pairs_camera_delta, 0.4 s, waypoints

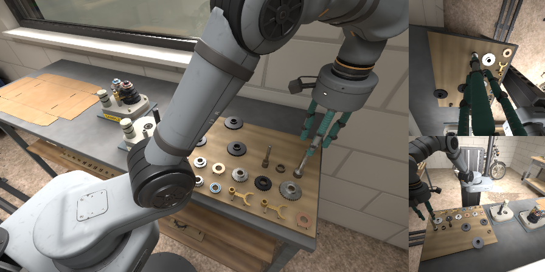R 289 18 527, 4 71 70, 46 61 -65, 48. Base. Camera 557, -4 -71 -70

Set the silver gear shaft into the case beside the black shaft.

position x=+2 y=+38 z=+37 grip=-19 | base forward=+0 left=+0 turn_left=+0.0
